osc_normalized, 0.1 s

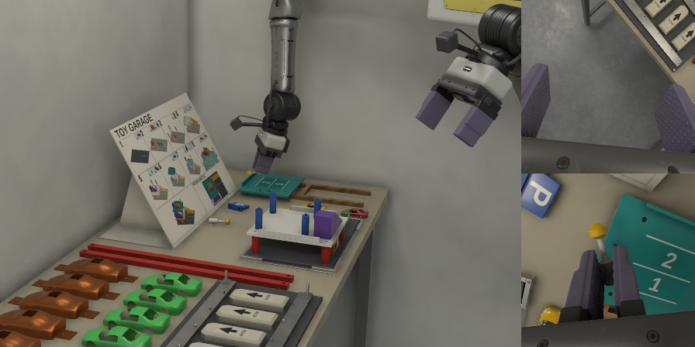R 145 -599 89, 21 -21 -96, -47 -88 9, 12. L 466 198 421, 54 -19 -82, -34 -94 0, 94. Base. Camera 1451 893 724, -62 -72 -31, -76 65 2

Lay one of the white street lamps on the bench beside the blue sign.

[0.047, 0.114, -0.048, 0.024, -0.036, 0.095, 0.99, 0.000, 0.000, 0.000, 0.000, 0.000, 0.000, -1.00, 0.000, 0.000, 0.000]
